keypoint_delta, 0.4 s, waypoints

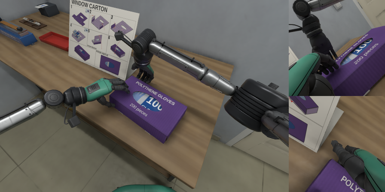R -47 424 416, -40 87 -29, 42 45 79, 0, tips 65 96 80, 23 81 105, 4 84 111, -13 78 106, -32 68 91. L -100 425 336, 48 83 29, -70 56 -45, 69, tips 15 -3 124, 21 -88 125, 4 -88 126, -12 -88 122, -27 -89 109. Base. Head 0 44. Camera 476, 0 78 63, 100 0 0

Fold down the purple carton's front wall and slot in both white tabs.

R496502496499498497499498497t499499500i500490499m500500500r500500500l500500500 L501495504514491512492505497t496476499i500500500m500500500r500500500l500499500 B500500500 E502499
